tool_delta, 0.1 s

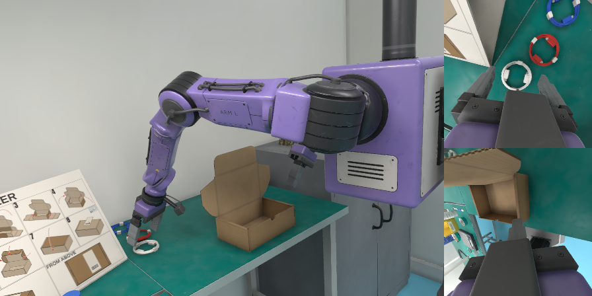R 198 374 1086, -48 84 -25, 58 51 64, 0. L -281 452 969, -38 91 18, 45 1 89, 94. Base. Camera 504, -2 21 98, 100 9 0

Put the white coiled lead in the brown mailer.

R500500500 L490502522494494511500 B500500500
